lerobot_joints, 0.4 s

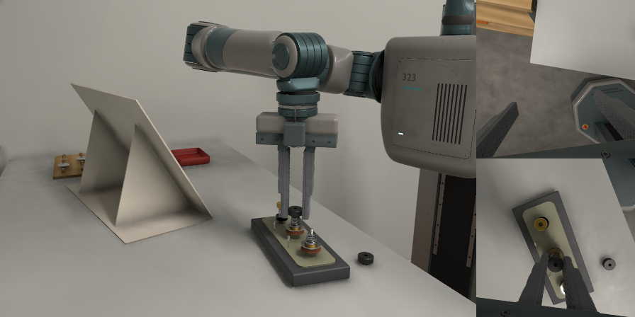R joints 101 18 -94 104 -80 87 -131, 542 -4 79, 0 0 -100, -60 80 0, 24. L joints -16 129 23 122 124 -74 41, 446 372 197, 0 0 -100, 0 -100 0, 128. Torso joints 557. Base. Camera 1051 489 361, -60 -76 -26, -79 62 -1
{"right_j1.pos": 101.1, "right_j2.pos": 17.7, "right_j3.pos": -93.7, "right_j4.pos": 104.0, "right_j5.pos": -80.0, "right_j6.pos": 87.0, "right_j7.pos": -131.3, "right_grip.pos": 19, "left_j1.pos": -15.6, "left_j2.pos": 129.0, "left_j3.pos": 23.5, "left_j4.pos": 121.9, "left_j5.pos": 124.3, "left_j6.pos": -73.8, "left_j7.pos": 40.5, "left_grip.pos": 100, "t1.pos": 556.7, "forward.pos": 0.0, "left.pos": 0.0, "turn_left.pos": 0.0}

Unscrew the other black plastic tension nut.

{"right_j1.pos": 100.1, "right_j2.pos": 17.5, "right_j3.pos": -92.2, "right_j4.pos": 103.5, "right_j5.pos": -80.5, "right_j6.pos": 88.5, "right_j7.pos": -158.3, "right_grip.pos": 0, "left_j1.pos": -15.6, "left_j2.pos": 129.0, "left_j3.pos": 23.5, "left_j4.pos": 121.8, "left_j5.pos": 124.3, "left_j6.pos": -73.9, "left_j7.pos": 40.5, "left_grip.pos": 100, "t1.pos": 556.3, "forward.pos": 0.0, "left.pos": 0.1, "turn_left.pos": 0.0}
